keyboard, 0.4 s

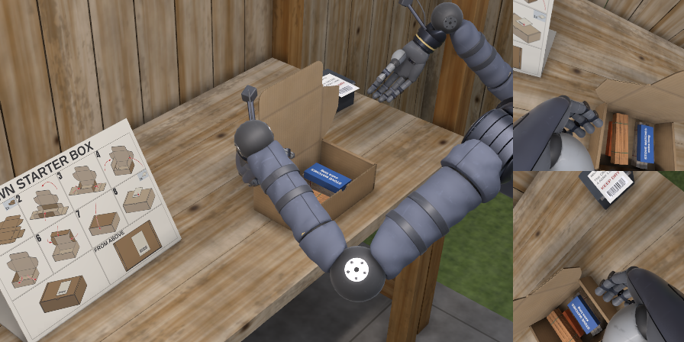R 298 940 1692, -70 42 -59, -6 78 62, 68, tips 15 5 125, 21 89 125, 4 88 126, -13 89 122, -27 89 109. L 47 953 1391, 64 53 55, 76 -55 -35, 58, tips 15 -10 124, 21 -83 125, 4 -83 126, -12 -84 122, -27 -86 109. Base. Camera 1180, 0 58 82, 100 -1 0

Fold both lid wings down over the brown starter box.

L> a14 r8 s2 k3 q13 l9
